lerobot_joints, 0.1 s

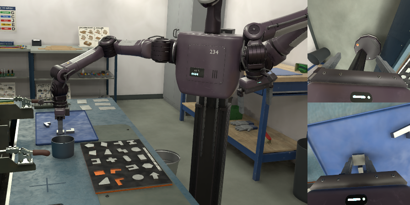R joints 91 101 -117 75 -65 7 -60, 250 -670 22, 0 0 -100, -82 -58 0, 37. L joints 164 46 -142 141 -73 49 -154, 267 234 281, -25 8 -96, 64 -73 -23, 110. Torso joints 686. Base. Camera 1620 348 621, -90 -35 -26, -37 93 4
{"right_j1.pos": 91.2, "right_j2.pos": 100.7, "right_j3.pos": -117.3, "right_j4.pos": 74.6, "right_j5.pos": -64.5, "right_j6.pos": 6.5, "right_j7.pos": -59.8, "right_grip.pos": 33, "left_j1.pos": 163.9, "left_j2.pos": 46.4, "left_j3.pos": -141.8, "left_j4.pos": 140.9, "left_j5.pos": -72.5, "left_j6.pos": 49.0, "left_j7.pos": -153.7, "left_grip.pos": 100, "t1.pos": 686.4, "forward.pos": 0.0, "left.pos": 0.0, "turn_left.pos": 0.0}

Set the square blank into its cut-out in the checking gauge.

{"right_j1.pos": 91.2, "right_j2.pos": 100.8, "right_j3.pos": -117.1, "right_j4.pos": 74.7, "right_j5.pos": -64.7, "right_j6.pos": 6.4, "right_j7.pos": -59.9, "right_grip.pos": 0, "left_j1.pos": 164.0, "left_j2.pos": 46.4, "left_j3.pos": -141.8, "left_j4.pos": 140.9, "left_j5.pos": -72.5, "left_j6.pos": 49.0, "left_j7.pos": -153.7, "left_grip.pos": 100, "t1.pos": 686.4, "forward.pos": 0.0, "left.pos": -0.1, "turn_left.pos": 0.0}
